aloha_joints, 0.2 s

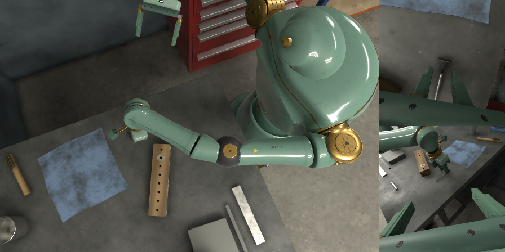R joints 41 104 -11 123 -57 50 -50, 496 -291 225, 51 66 -55, 81 -59 4, 110. L joints 106 -13 -85 36 -134 97 20, 685 -69 33, 24 -4 -97, -1 -100 4, 34. Torso joints 160. Camera 571 200 976, -9 -22 -97, -93 36 0
[1.850, -0.234, -1.478, 0.635, -2.342, 1.697, 0.352, 0.31, 0.723, 1.819, -0.187, 2.152, -0.992, 0.878, -0.877, 1.00, 0.160]

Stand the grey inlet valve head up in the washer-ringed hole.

[1.838, -0.332, -1.496, 0.442, -2.332, 1.684, 0.274, 0.31, 0.720, 1.818, -0.184, 2.151, -0.993, 0.878, -0.876, 1.00, 0.160]
